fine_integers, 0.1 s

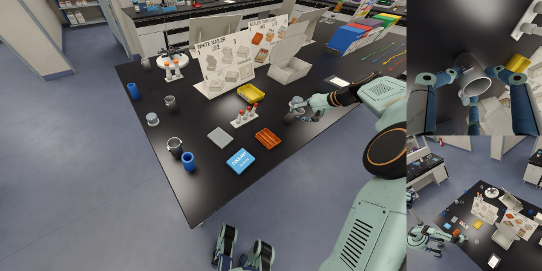R 698 -2 79, 33 40 -85, 55 65 52, 51, tips 0 -34 146, 27 14 145, -31 17 147. Base. Head 23 53. Camera 56 239 549, 55 23 -80, 39 -92 0
69776,-238,7862,9790,26892,7599,5078,0,-3376,14578,2726,1442,14537,-3116,1714,14671,0,0,0,3970,9294

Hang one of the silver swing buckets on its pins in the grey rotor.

69773,-246,9528,9790,26882,7610,3425,0,-1485,13887,230,240,13440,-178,131,13256,-1,1,0,3970,9294
